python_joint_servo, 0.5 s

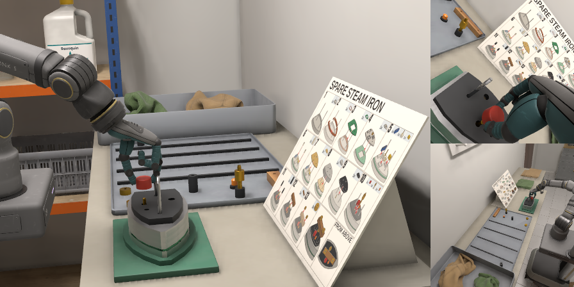R joints 115 40 77 102 -17 41 -41, 385 -316 127, 1 -1 -100, 100 0 1, 13, tips 15 21 104, 15 55 105, 5 38 53. Torso joints 465. Base. Camera 355 -1471 467, 13 96 -24, 99 -15 -4
arm.servo_j([2.008, 0.694, 1.352, 1.783, -0.293, 0.715, -0.709])
arm.gripper.move(0.013)
arm.move_thumb(0.015, 0.021, 0.104)
arm.move_index(0.015, 0.055, 0.105)
arm.move_middle(0.005, 0.038, 0.053)
torso.move(0.465)
base.move(0.000, 0.000, 0.000)

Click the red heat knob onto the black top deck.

arm.servo_j([2.009, 0.702, 1.339, 1.812, -0.307, 0.670, -0.720])
arm.gripper.move(0.000)
arm.move_thumb(0.017, 0.041, 0.098)
arm.move_index(0.016, 0.036, 0.099)
arm.move_middle(0.005, 0.037, 0.053)
